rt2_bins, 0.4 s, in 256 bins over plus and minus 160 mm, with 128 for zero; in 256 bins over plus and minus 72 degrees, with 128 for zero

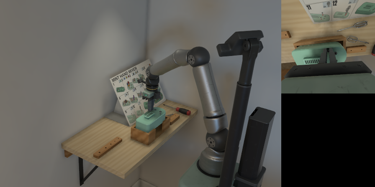R 503 -156 132, 0 0 -100, -4 -100 0, 8. Base. Camera -376 1331 1080, 48 -75 -44, -83 -55 4

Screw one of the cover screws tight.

0 128 128 128 128 128 129 202 128 128 128
